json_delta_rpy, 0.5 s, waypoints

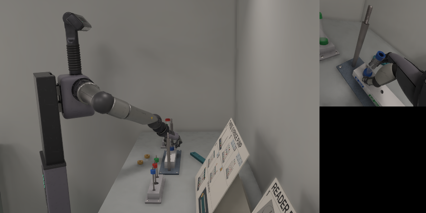R 439 -303 63, 8 40 -91, 98 -21 0, 33, tips 12 17 105, 20 62 105, 5 62 105, -9 34 55. Base. Camera -221 -1709 604, 39 90 -21, 91 -40 -4

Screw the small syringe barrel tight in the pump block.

{"arm": {"position": {"x": 0.0, "y": 0.2, "z": -11.0}, "grip": 0.42, "thumb": {"thumb_x": 0.1, "thumb_y": -0.3, "thumb_z": 0.0}, "index": {"index_x": 0.0, "index_y": 0.1, "index_z": 0.0}, "middle": {"middle_x": 0.0, "middle_y": 0.3, "middle_z": -0.1}, "ring": {"ring_x": 0.0, "ring_y": 0.0, "ring_z": 0.1}}, "base": {"forward": 0.1, "left": 0.0, "turn_left": 0.0}}
